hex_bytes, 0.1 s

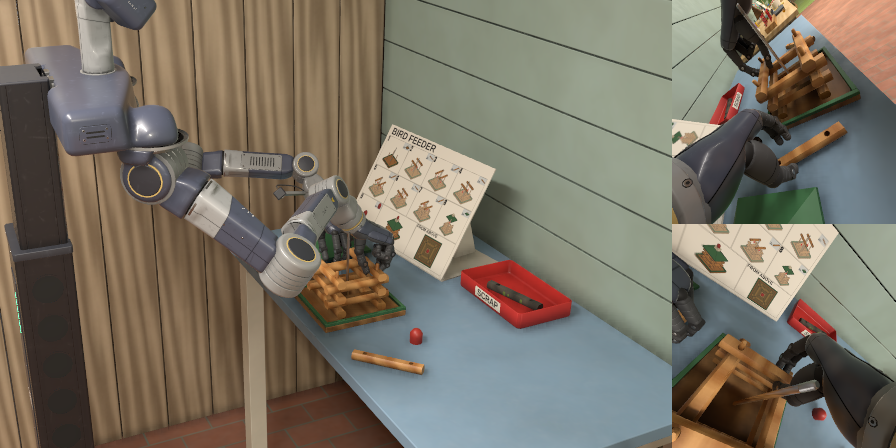R 93 920 1864, 3 100 2, 90 -3 44, 16, tips 15 31 124, 24 62 125, 7 62 125, -10 43 56, -22 42 51. L 0 982 2036, 6 99 -8, -62 10 78, 37, tips 15 -20 124, 24 -72 126, 7 -73 125, -10 -40 66, -22 -39 59. Base. Camera 1021, 0 40 92, 100 -1 0

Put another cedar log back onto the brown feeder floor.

800800800800800800FAC7FC77E8348088498167FF83E8238008008008008008007FD80E853800800800ADA7FE7C18007F384C7FF800841800800800800800800800800800800
